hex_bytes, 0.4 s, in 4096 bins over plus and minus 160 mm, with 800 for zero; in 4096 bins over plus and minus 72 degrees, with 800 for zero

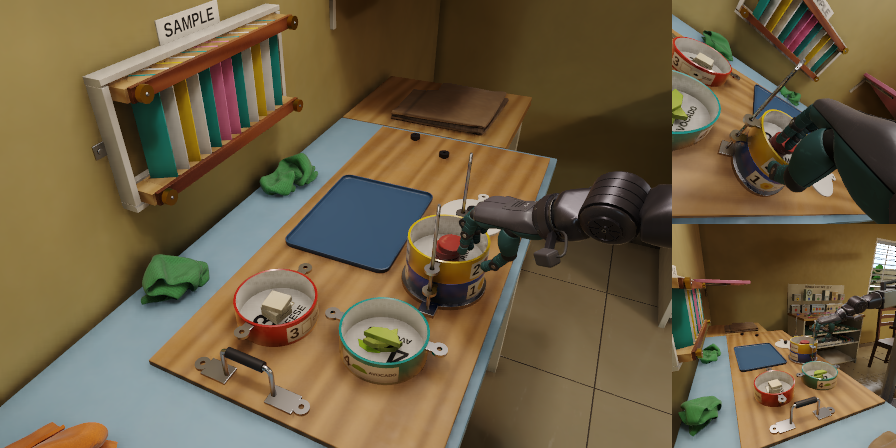R 208 514 631, -18 96 22, -65 -28 71, 26, tips 15 27 122, 21 68 123, 5 67 123, -12 69 119, -27 71 107. Base. Camera 640, -1 58 81, 100 2 0

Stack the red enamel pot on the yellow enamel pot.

BF96C06A67E78067F7B73800800800800800800800800800800800800800800800800800800
